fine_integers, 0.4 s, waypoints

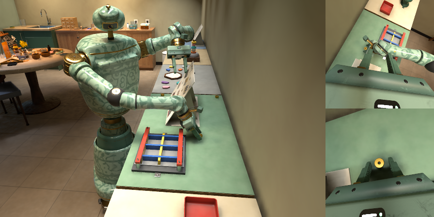R 681 53 17, 44 33 -84, 59 -81 -1, 48. L 556 49 332, 47 -43 -77, -67 -74 0, 40. Base. Camera 1192 -777 652, -60 66 -45, 74 67 -2
68132,5338,1712,-27030,-8753,-8030,4837,55622,4917,33249,25619,-9892,9210,4025,0,0,0

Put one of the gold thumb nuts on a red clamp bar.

68145,5321,1751,-27107,-8600,-8076,916,55592,4921,33199,25615,-9896,9210,4025,-24,0,9
